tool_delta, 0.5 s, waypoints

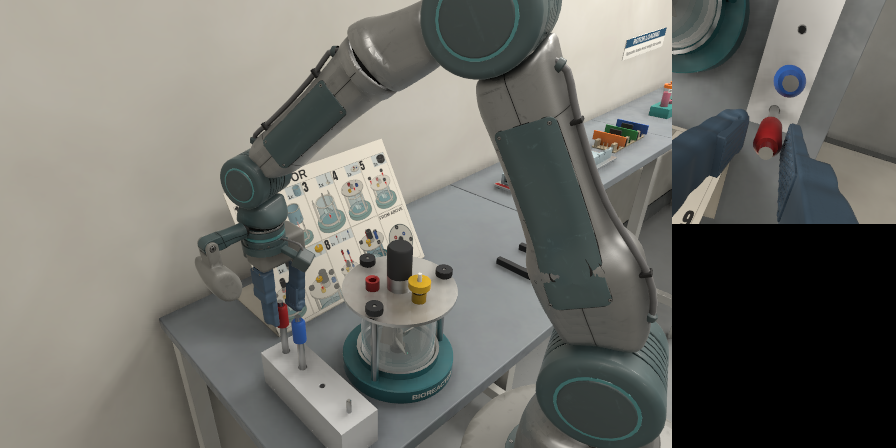R -123 540 658, 0 100 0, -75 0 -66, 32. Base. Camera 698, -2 49 87, 100 4 0

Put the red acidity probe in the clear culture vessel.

R500498509500500500468 B500500500
